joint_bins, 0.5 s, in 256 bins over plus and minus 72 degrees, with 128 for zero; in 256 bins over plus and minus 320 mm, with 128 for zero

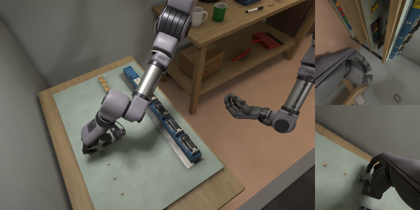R joints 13 12 51 -21 -40 60, 499 -462 43, 0 0 -100, 69 -73 0, 9, tips 16 30 108, 22 63 109, 5 44 74, -11 40 67, -27 38 60. L joints -6 -9 46 63 -86 21, 100 -61 41, -45 -80 40, -11 50 86, 10, tips 15 -34 124, 22 -59 125, 5 -59 125, -12 -60 122, -31 -61 110. Torso joints 661. Base. Camera 716 -111 707, -56 -27 -78, -37 93 -5

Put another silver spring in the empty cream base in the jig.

133 126 115 119 135 137 22 128 128 128 128 128 128 128 128 128 128 128 128 128 128 128 128 128 128 128 128 128 25 128 128 128 128 128 128 128 128 128 128 128 128 128 128 128 128 128 128 128
